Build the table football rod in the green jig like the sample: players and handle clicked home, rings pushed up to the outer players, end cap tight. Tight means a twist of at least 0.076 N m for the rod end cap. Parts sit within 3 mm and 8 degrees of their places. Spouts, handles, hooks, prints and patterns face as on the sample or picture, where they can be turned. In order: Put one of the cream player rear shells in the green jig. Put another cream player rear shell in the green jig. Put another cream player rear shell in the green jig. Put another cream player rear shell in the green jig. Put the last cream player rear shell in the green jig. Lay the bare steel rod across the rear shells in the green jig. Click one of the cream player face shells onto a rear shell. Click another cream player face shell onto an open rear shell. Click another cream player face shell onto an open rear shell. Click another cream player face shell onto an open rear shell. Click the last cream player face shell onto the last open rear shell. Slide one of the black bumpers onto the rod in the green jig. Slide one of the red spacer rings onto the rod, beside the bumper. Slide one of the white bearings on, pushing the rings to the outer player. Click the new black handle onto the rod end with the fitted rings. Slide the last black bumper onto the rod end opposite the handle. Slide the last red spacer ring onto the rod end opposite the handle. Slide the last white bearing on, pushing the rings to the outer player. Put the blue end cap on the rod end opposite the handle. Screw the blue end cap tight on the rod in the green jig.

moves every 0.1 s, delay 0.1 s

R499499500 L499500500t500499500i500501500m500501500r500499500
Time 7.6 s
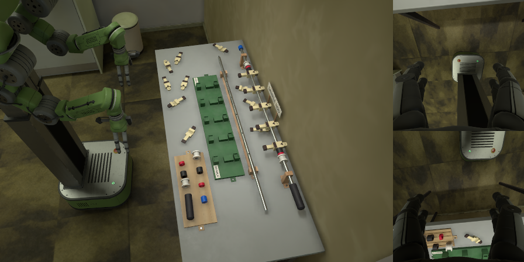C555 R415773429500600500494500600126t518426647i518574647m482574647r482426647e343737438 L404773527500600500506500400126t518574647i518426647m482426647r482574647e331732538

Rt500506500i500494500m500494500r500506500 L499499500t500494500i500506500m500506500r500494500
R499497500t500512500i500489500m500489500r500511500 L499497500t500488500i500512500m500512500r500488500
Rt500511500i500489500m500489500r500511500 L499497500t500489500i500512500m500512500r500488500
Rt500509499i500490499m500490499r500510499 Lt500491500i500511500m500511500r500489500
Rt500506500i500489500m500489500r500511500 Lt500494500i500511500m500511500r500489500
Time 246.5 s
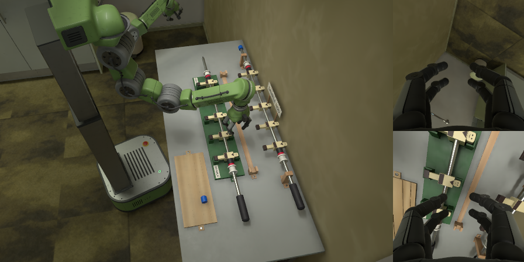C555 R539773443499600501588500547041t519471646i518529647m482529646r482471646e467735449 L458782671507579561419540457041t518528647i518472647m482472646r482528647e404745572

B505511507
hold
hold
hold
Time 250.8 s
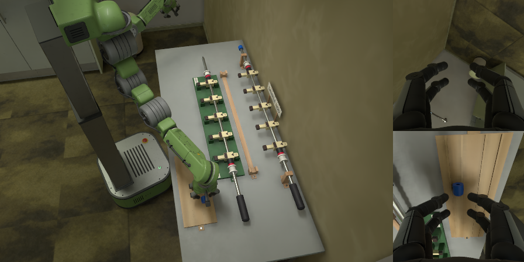C555 R501791371498599514401500485035t518474646i518525647m482525646r482474646e455722422 L455782676506579561420540456041t518528647i518472647m482472646r482528647e402746580

R499508501500499499500
R499516501500498499500
R499517501
R499514500
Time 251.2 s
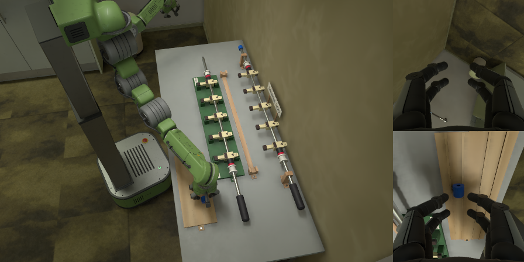C555 R501795371498599514401500483035t518474646i518525647m482525646r482474646e455724422 L455782676506579561420540456041t518528647i518472647m482472646r482528647e402746580

R499511500
R499507500
R499503500
hold
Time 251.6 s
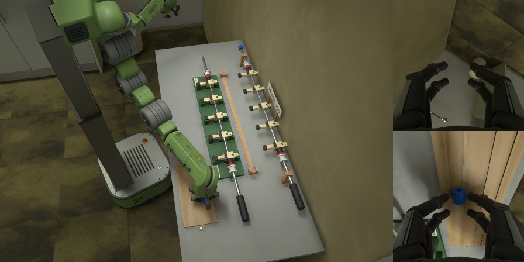C555 R502800371498599514401500483035t519474646i518525647m482525646r482474646e456725422 L455782676506579561420540456041t518528647i518472647m482472646r482528647e402746580

hold
hold
Rt500505500i500494500m500495500r500505500
Rt500511500i500489500m500489500r500511500
Rt500512500i500488500m500488500r500512500
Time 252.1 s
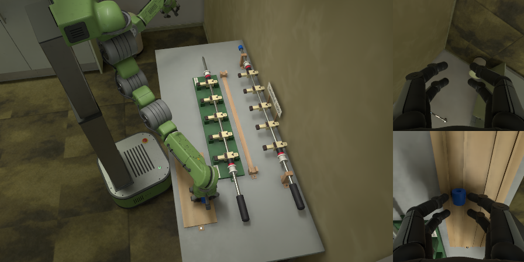C555 R502800371498599514401500483034t519475646i518525647m482525646r482475646e456726422 L455782676506579561420540456041t518528647i518472647m482472646r482528647e402746580

Rt500503499i500494498m500495498r500505498
Rt500514493i500476489m500480490r500520490
Rt500527485i500460475m500466478r500534478
Rt500534480i500455469m500462473r500538473
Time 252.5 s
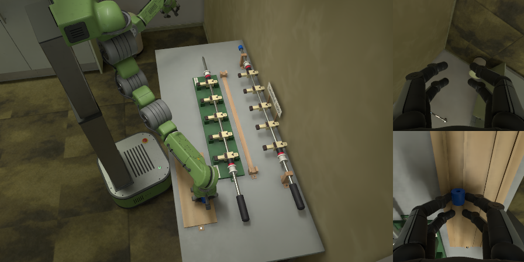C555 R502800371498599514401500483020t519481646i518518646m482512644r482488644e456726422 L455782676506579561420540456041t518528647i518472647m482472646r482528647e402746580

Rt500532481i500456470m500470479r500530479
Rt500533480i500455469m500470479r500531479
Rt500533481
hold
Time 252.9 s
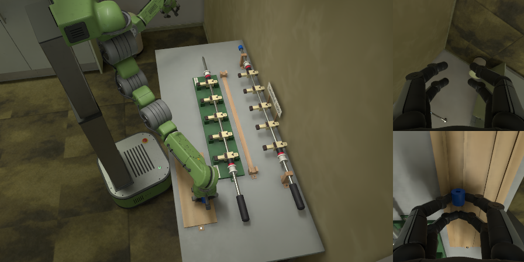C555 R502800371498599514401500483018t519483645i518517646m482505640r482495640e456726422 L455782676506579561420540456041t518528647i518472647m482472646r482528647e402746580

hold
R498483500
R499466503
R503457517
R506460534
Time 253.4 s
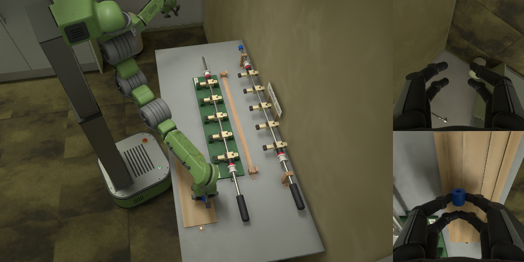C555 R502794371498599513401501483018t519483645i518517646m482505641r482496641e455724423 L455782676506579562420540456041t518528647i518472647m482472646r482528647e402746580

R510473551
R513487562
R514496566
R515499566
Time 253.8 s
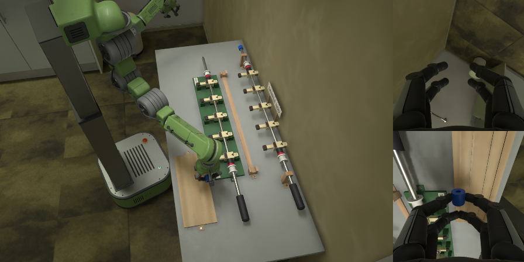C555 R506782390498599513401501483018t519483645i518517646m482505641r482496641e452723436 L455782676506579561420540455041t518528647i518472647m482472646r482528647e402746580

R515500566
R514500567
R514500567
R513501567e494505521
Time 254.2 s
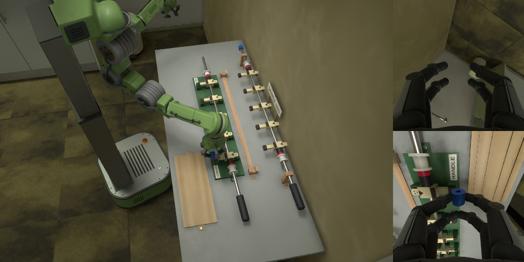C555 R512782418498599513401500483018t519483645i518517646m482505641r482496641e447727449 L455782676506579561420540456041t518528647i518472647m482472646r482528647e402746580

R512500567e495504519
R511500567e497504517
R509500567
R508500568
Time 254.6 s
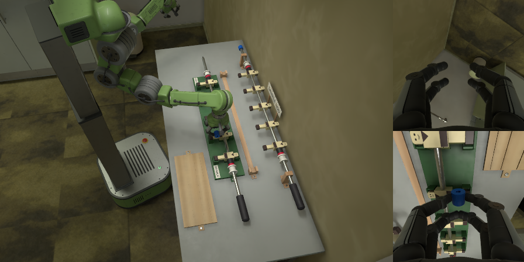C555 R518782446498599513401500483018t519483645i518517646m482505641r482496641e445729457 L455782676506579561420540455041t518528647i518472647m482472646r482528647e402746580

R505500568
R503500568
R501500568
R500500568
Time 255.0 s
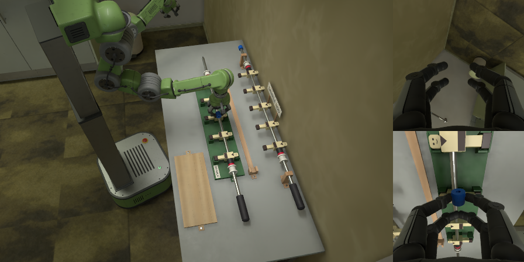C555 R520782474498599513401500483018t519483645i518517646m482505641r482496641e445731464 L455782676506579561420540455041t518528647i518472647m482472646r482528647e402746580

R498500568
R496500568
R494500568
R492500567
